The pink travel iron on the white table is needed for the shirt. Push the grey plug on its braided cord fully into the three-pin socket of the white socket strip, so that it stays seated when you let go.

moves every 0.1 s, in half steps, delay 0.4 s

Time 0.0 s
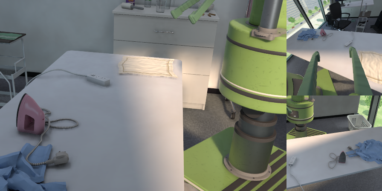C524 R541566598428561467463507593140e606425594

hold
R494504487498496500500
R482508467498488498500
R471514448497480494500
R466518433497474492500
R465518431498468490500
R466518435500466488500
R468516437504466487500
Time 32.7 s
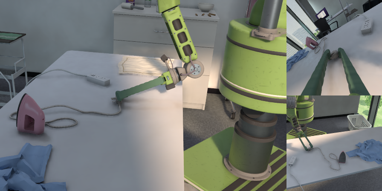C524 R479641554408535484500541591037e521523584

R485462527505490483500
R480468536510486474500
R480474538511484468500
R482480538510484466500
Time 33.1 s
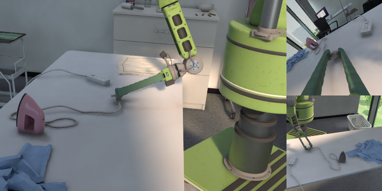C524 R478637556409538483500540591037e521519585

R482484538512482465500
R480486538512482467500
R482486538512484467500
R482488538512486467500
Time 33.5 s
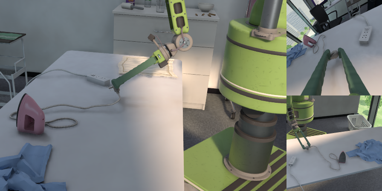C524 R474630563420556477497535594037e526493590

R484492537511486470500
R484494535509486472500
R485496531510488476500
R488496526508490478500
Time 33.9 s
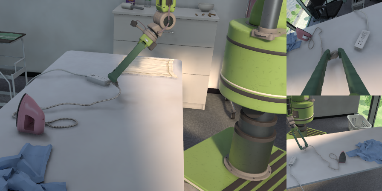C524 R470627571439575473492528596037e532472587

R490496524507490481500
R488496526509490480500
R488498526508490478500
R488498524508490478500
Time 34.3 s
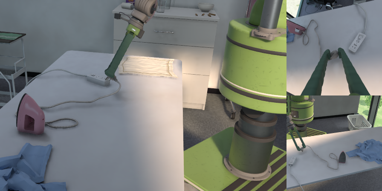C524 R467626579458587474488523597037e534465583

R489500530508488478500
R486500537512486474500
R483502542512484467500
R480504546514484467500
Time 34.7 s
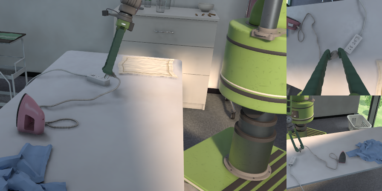C524 R464625585474594476483520597037e532466581

R480510548513486471500
R478514549512488476500
R479520540509490482500
R485526527
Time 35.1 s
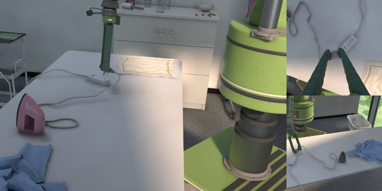C524 R460625593498598482476517596037e527475579

R492522514502498500500
hold
hold
hold
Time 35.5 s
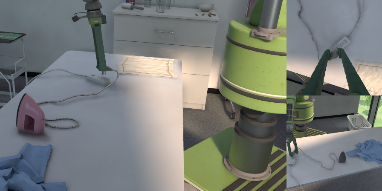C524 R456629602516598489472515595037e520497579

R500500500
hold
hold
hold
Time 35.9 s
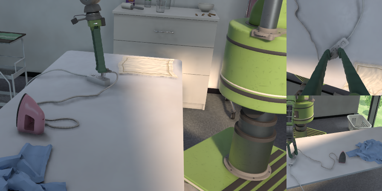C524 R455631603516598490471515595037e519501579

R500504500500500498500
R500508500
R500508500498500498500
R500506500498500498500
R500504500500500498500
R500506500
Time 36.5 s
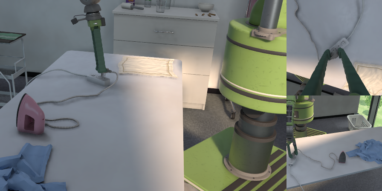C524 R455631603516598489471515595037e519502579

hold
R498502502502500500500
R498504500510498498500
R499504496518496497500
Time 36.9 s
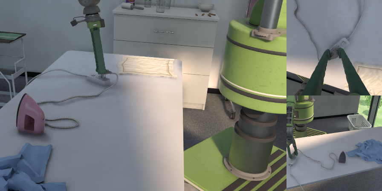C524 R455633603517598488472516594037e519506580

R499500494524494496500
R499502494524494496500
R499504494515498495500
R499504496508500497500
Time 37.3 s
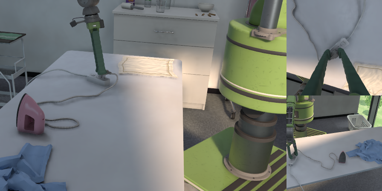C524 R455634603518598491471514595037e518506578

R500504500502504500500
R500502500500506500500
R500502500500506500500
R500504500500506500500
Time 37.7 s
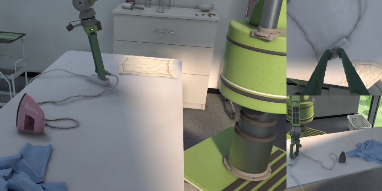C524 R455634602521597507468500595037e516504571

R500504500
R500504500500502500500
hold
hold
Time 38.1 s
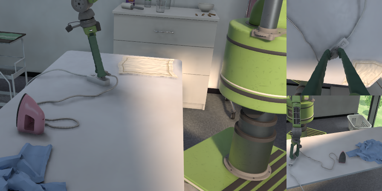C524 R455635602522597507472500596037e516505571

R500508500
R500514500500498500500
R500518500
R500520500
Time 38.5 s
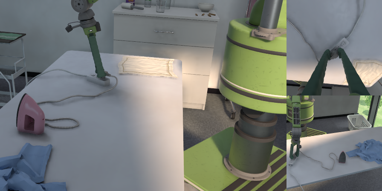C524 R455635602522597506474500596037e516506571

R500522500
R500524500
R500530500
R500532500
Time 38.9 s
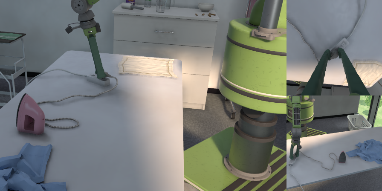C524 R455636602522597507473500596037e516507571

hold
hold
R500524500496500513500
R500526500492500524500
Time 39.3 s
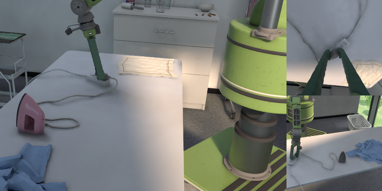C524 R455638602523597507473500596037e515510571

R500526500491500528500
R500528500492502524500
R500532500496502513500
R500534500
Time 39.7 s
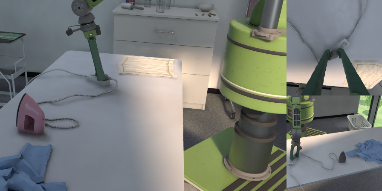C524 R455639602519598506472499596037e516506572

hold
hold
R500536500500500498500
R500538502501500494500
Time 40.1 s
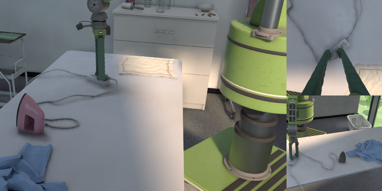C524 R455638602502600501473500596037e519492576

hold
R500536500500500500500
R500520502
R500506500
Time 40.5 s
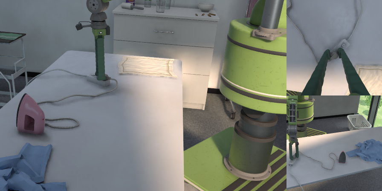C524 R455639602503600501473500596037e519493575

R500500502
R500498502
hold
R500502500
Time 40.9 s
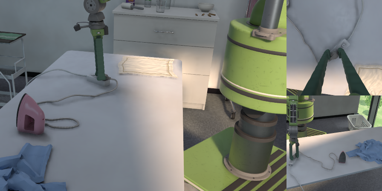C524 R455639602507600502473500596037e518495575

hold
hold
R500502500500500500518
hold
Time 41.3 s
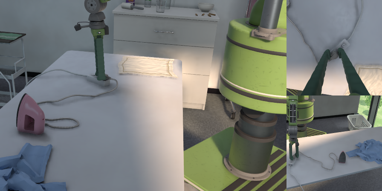C524 R455639602506600502473500596037e519494575

hold
hold
hold
hold
hold
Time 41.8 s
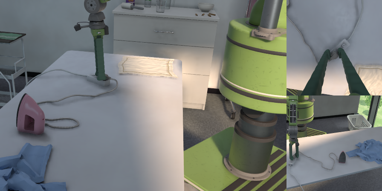C524 R455639602506600502473500596037e519494575

hold
R500496500
R500492500
R498482500
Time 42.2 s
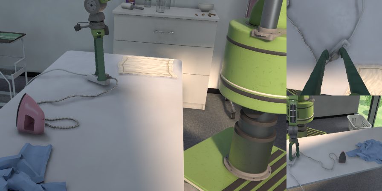C524 R455639602506600502473500596055e519494575

R498472498
R498458498
R498446498
R498442500
R500448500
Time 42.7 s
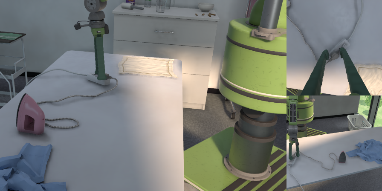C524 R455637602506600502473500596055e519492575

R500460500
R498472500
R498484500
R500494500
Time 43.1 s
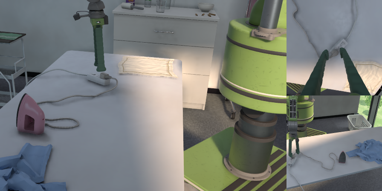C524 R454626602506600502473500596055e521484574

hold
hold
R502508502500500500460
R507518503498500502460
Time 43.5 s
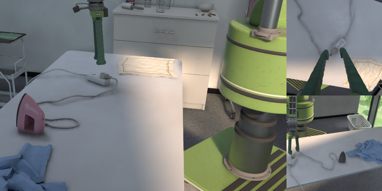C524 R454619602506600502473500596055e522480573

R509526506499500504460
R512530508499500504500
R514534508499500506500
R514534508499500506460
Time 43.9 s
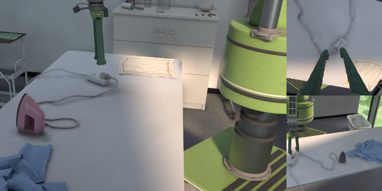C524 R454619602506600502473500596055e522480573

R512528508499500504460
R509524505499500504464
R502522502
R500520500
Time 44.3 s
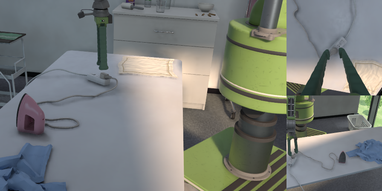C524 R457627604502600501473500596041e523481576

R497516496
R497514492
R497518494
R497522496
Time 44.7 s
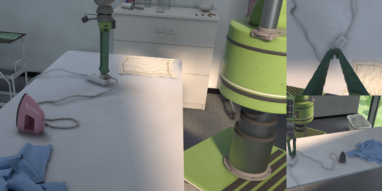C524 R458632605500600500473500596005e523482578

R497530496
R497538496
R497546496
R497550496
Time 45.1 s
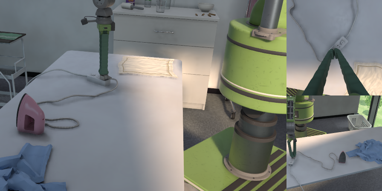C524 R458634604500600500473500596000e522484577

R497552496
hold
hold
R497558496
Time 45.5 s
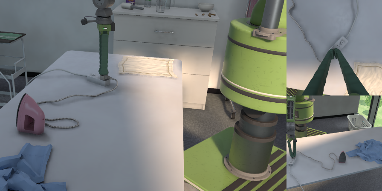C524 R458634604500600500473500596000e522485577

R497564496
hold
R497566496
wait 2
R500540498
R500516500500500500540
R500500500500500500540
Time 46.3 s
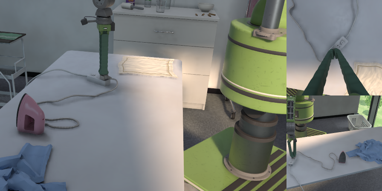C524 R458634604500600500473500596000e522486577

R502486500500500500540
R504468499500500500540
R506456499500500500540
R511446496500500500540
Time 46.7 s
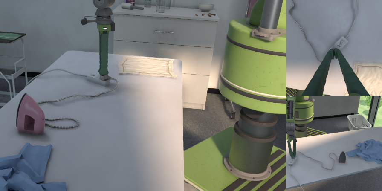C524 R458634604500600500473500596000e522484577

R517442491500500498538
R521446490
R523456490
R519466493
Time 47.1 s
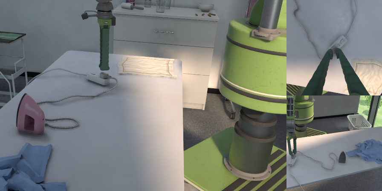C524 R459627604500600500473500596019e524479577

R513476494
R506488497
hold
hold
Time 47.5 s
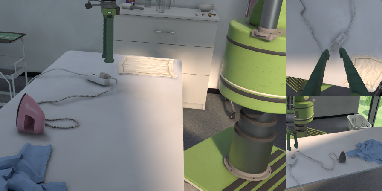C524 R463615602500600500473499596052e528467575

hold
hold
hold
hold
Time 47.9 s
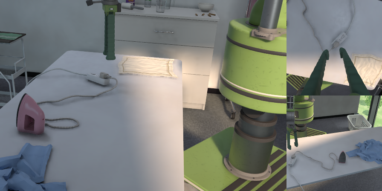C524 R465613601500600500473500596052e530464574

hold
hold
hold
hold
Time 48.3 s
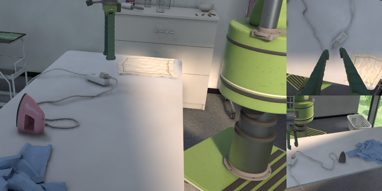C524 R465613601500600500473500596052e529464574

hold
hold
hold
hold
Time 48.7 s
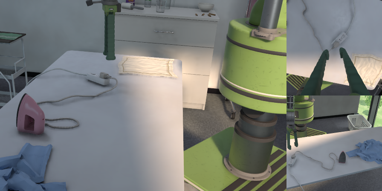C524 R465613601500600500473500596052e529464574

done
